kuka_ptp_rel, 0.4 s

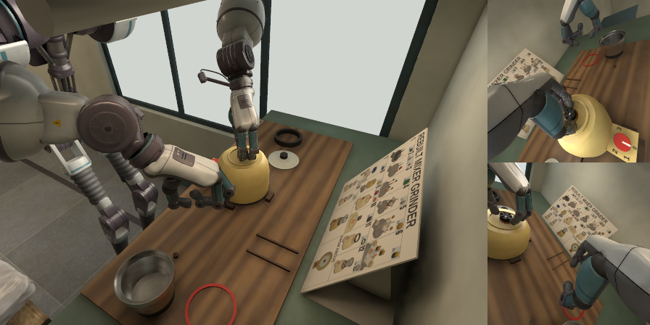R joints 124 54 -119 104 79 -38 26, 744 -215 196, 0 0 -100, 86 51 0, 22, tips 24 29 133, 25 88 135, 9 54 93. L joints 123 39 -121 109 70 -35 41, 694 46 167, -1 1 -100, -75 66 1, 34, tips 21 -31 153, 34 -84 155, 9 -85 154. Torso joints 517. Base. Camera 1026 -508 629, -40 67 -62, 87 50 -2

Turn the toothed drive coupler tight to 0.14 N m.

R: PTP_REL {A1 -0.13, A2 -0.06, A3 -0.05, A4 -0.06, A5 -0.03, A6 0.06, A7 0.03}
R: GRIP(21.7)
L: PTP_REL {A1 -3.54, A2 -3.66, A3 4.91, A4 3.80, A5 -14.78, A6 -25.93, A7 42.50}
L: GRIP(33.8)
